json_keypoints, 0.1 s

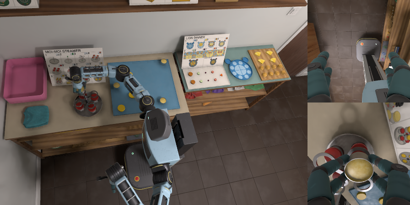R 494 -500 164, 0 0 -100, -45 -89 0, 34, tips 19 -25 130, 19 26 131, -19 25 131, -19 -25 130. L 328 178 348, 0 0 -100, 0 -100 0, 112, tips 19 66 131, 19 -66 131, -19 -66 131, -19 66 131. Base. Camera 323 321 1607, -21 -40 -89, -97 21 14
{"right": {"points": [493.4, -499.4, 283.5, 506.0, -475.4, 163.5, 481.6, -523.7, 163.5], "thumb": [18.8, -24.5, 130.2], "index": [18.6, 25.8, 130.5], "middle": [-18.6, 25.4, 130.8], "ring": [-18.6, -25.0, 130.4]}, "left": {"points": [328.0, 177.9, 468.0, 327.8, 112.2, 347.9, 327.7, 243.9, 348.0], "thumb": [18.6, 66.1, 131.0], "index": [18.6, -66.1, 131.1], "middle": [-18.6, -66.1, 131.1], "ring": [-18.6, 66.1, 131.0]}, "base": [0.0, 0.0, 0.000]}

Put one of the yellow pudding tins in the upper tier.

{"right": {"points": [493.8, -499.5, 281.5, 503.0, -482.2, 161.5, 485.4, -517.1, 161.5], "thumb": [18.6, -10.7, 125.4], "index": [18.6, 2.5, 122.1], "middle": [-18.6, 3.1, 122.4], "ring": [-18.6, -2.7, 122.1]}, "left": {"points": [327.9, 178.1, 468.0, 327.6, 112.3, 348.0, 327.6, 244.0, 348.0]}}
